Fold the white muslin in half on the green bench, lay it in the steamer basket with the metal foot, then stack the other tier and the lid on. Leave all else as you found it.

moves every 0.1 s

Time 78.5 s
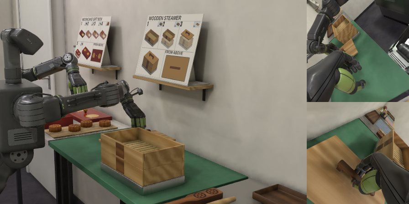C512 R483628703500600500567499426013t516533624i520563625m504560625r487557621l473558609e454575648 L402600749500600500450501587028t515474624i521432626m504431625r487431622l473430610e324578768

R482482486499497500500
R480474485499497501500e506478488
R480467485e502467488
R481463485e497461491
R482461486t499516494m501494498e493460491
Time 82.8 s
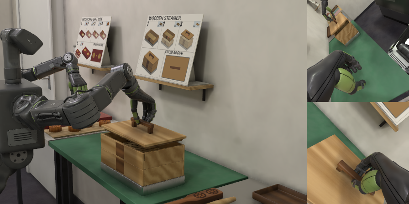C512 R489597626501600500571499571013t515533624i520562625m504560626r487558622l473558609e448567539 L402600748500600500450500587028t515474624i521432626m504431625r487431622l473430610e324578768

R495498500498501504500
R494498500498501504500
R495499500499501503500
R497503499499501502500
R498507499
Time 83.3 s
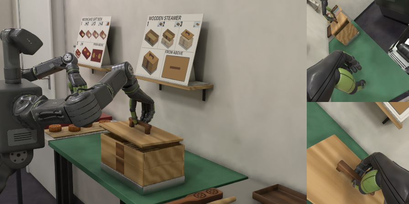C512 R487598626495600498572506569013t515533624i520562625m504560626r487558622l473558609e449566540 L402600748500600500450500587028t515474624i521432626m504431625r487431622l473430610e324578768

R500506498
R501503496
R502500495
R502499495
R500499497499500499500
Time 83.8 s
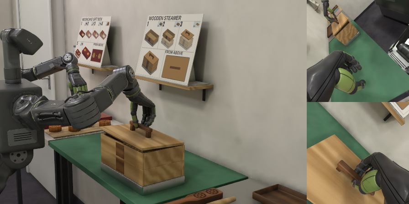C512 R488600624494600497572506569013t515533624i520562625m504560626r487558622l473558609e449568539 L402600748500600500450500587028t515474624i521432626m504431625r487431622l473430610e324578768

R499501500498500499500
R499502502498500499500
R500501503498500499500
R502499503499500499500
R503499503500500499500
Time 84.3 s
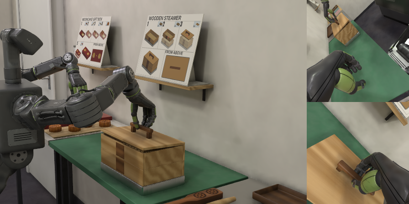C512 R489602625496600494572507569013t515533624i520562625m504560626r487558622l473558609e450566540 L402600748500600500450500587028t515474624i521432626m504431625r487431622l473430610e324578768

R501500501501500498500
R497502499503500497500
R496503499503500496500
R496504499502500497500t500513496i501494498m500495498r500499500
R497501499t500504499i500498500m500498500
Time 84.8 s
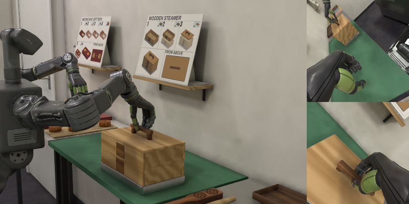C512 R489603626501600498572500569013t515533624i521562625m504560626r487557622l473558609e448569538 L402600748500600500450500587028t515474624i521432626m504431625r487431622l473430610e324578768

Rt500499500i500501500m500501500r500501500l500501500
Rt500497500i499503500m500503500r500503500l500504500
R499500499t500495500i500505500m500505500r500504500l500506500
R499499499500500500500t500490500i500511500m500512499r500514500l500510500
Rt500492500i500507500m500509499r500512500l500509500
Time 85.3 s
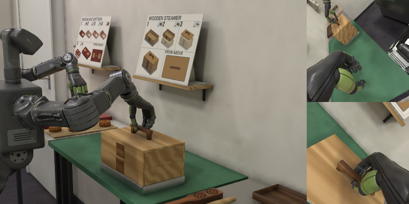C512 R488603626501600498572501569025t515527624i520568625m504566626r487563622l473565609e448569538 L402600748500600500450500587028t515474624i521432626m504431625r487431622l473430610e324578768

Ri500503500l500509500
Rt500499500m500501500
hold
R499497499
R499494499i501500500
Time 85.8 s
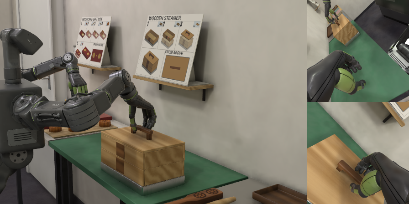C512 R488603626501600498572500569034t515522624i520572625m504572625r487572622l473573609e448569538 L402600748500600500450500587028t515474624i521432626m504431625r487431622l473430610e324578768

R499488500
R499482499e500492502
R497478495e497492499
R494476489t500494500i500506500m500506500r500506500l499507500
R490478480t500487500i500513500m500513500r500512500l499514500 L499499499
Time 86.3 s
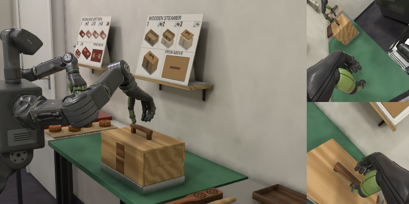C512 R487593623501600498572500569036t515521624i521573625m504573625r487573622l473575609e447566538 L402600748500600500450500587028t515474624i521432626m504431625r487431622l473430610e324578768

R487481472r500512500
R484485465
R482489462
R483492465
R485494470
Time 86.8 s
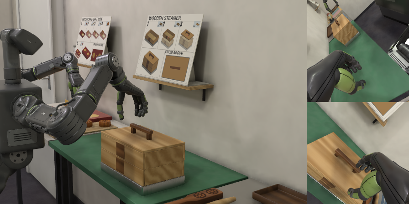C512 R479586606502600499572500569060t515509624i521584625m504584625r487585622l472587609e438577529 L402600748500600500450500587028t515474624i521432626m504431625r487431622l473430610e324578768

R490496479
R494498488
R497498495
hold
hold
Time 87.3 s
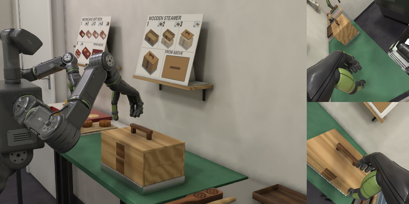C512 R476585599501600498572500569060t515509624i521584625m504584625r487585622l472587609e435581527 L402600748500600500450500587028t515474624i521432626m504431625r487431622l473430610e324578768

hold
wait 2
R501500500
hold
R500499500
hold
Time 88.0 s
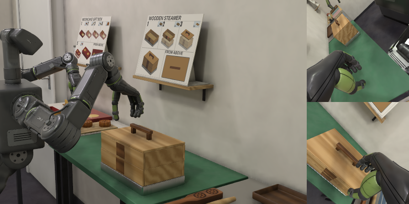C512 R476585599501600498572501569060t515509624i521584625m504584625r487585622l472587609e435581527 L402600748500600500450500587028t515474624i521432626m504431625r487431622l473430610e324578768

hold
hold
hold
hold
hold
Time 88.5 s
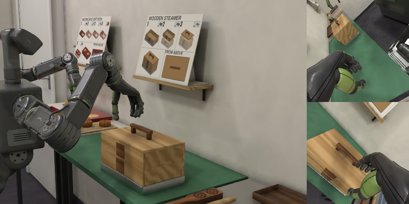C512 R476585599501600498572500569060t515509624i521584625m504584625r487585622l472587609e435581527 L402600748500600500450500587028t515474624i521432626m504431625r487431622l473430610e324578768

done
